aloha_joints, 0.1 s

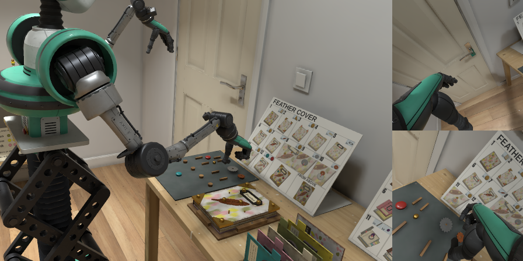R joints 26 25 -18 88 20 -67 17, 575 -246 50, -2 1 -100, 100 -1 -2, 28, tips 16 17 107, 16 77 108, 7 43 74, -10 40 66, -21 39 60. L joints 58 30 -14 103 36 -112 20, 537 260 382, 0 0 -100, -100 0 0, 96, tips 15 12 123, 21 -106 124, 4 -106 125, -13 -107 122, -28 -104 102. Torso joints 321. Base. Camera -260 -1100 651, 56 74 -38, 81 -58 7
[1.020, 0.532, -0.239, 1.796, 0.623, -1.952, 0.341, 1.00, 0.015, 0.012, 0.123, 0.021, -0.106, 0.124, 0.004, -0.106, 0.125, -0.013, -0.107, 0.122, -0.028, -0.104, 0.102, 0.449, 0.430, -0.311, 1.529, 0.349, -1.177, 0.302, 0.29, 0.016, 0.017, 0.107, 0.016, 0.077, 0.108, 0.007, 0.043, 0.074, -0.010, 0.040, 0.066, -0.021, 0.039, 0.060, 0.321, 0.000, 0.000, 0.000]

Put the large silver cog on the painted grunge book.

[1.020, 0.531, -0.238, 1.796, 0.624, -1.953, 0.342, 1.00, 0.015, 0.012, 0.123, 0.021, -0.106, 0.124, 0.004, -0.106, 0.125, -0.013, -0.107, 0.122, -0.028, -0.104, 0.102, 0.477, 0.384, -0.344, 1.445, 0.314, -1.118, 0.303, 0.30, 0.016, 0.017, 0.106, 0.016, 0.077, 0.108, 0.007, 0.043, 0.073, -0.010, 0.040, 0.066, -0.021, 0.039, 0.060, 0.321, 0.000, 0.000, 0.000]
